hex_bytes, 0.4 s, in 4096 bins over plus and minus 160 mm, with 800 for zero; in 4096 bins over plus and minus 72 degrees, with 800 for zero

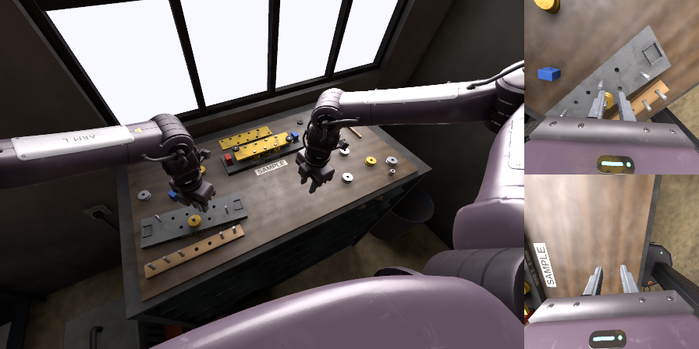R 149 558 391, 0 100 0, 53 0 -85, 32. L -187 565 318, 0 100 0, 90 0 -43, 23. Base. Camera 660, 0 79 61, 100 0 0

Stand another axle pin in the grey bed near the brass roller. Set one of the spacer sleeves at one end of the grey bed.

C8E91B86E7F68017E7B586FAA7D7EF8028016BCC9D800800800
